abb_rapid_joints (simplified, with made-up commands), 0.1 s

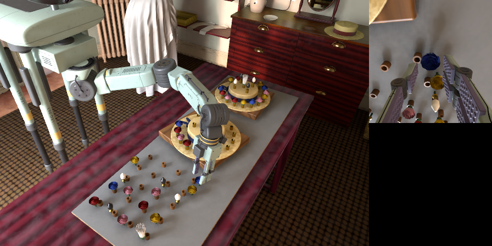R joints -35 102 90 68 -111 -92 72, 838 -37 888, -5 -16 -99, 96 -29 0, 38. Torso joints 601. Base. Camera 1152 -604 1639, -44 64 -63, 82 57 1
MoveAbsJ [-35.0,102.3,90.2,68.4,-111.0,-91.7,72.4], v10, fine, tool0;
g_MoveTo 38.2;
Set_torso [601.0];
Set_base [0.0,0.0,0.0];

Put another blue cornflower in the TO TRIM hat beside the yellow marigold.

MoveAbsJ [-35.3,101.0,90.5,69.3,-110.0,-90.7,72.2], v100, fine, tool0;
Set_base [-0.1,-0.1,0.0];
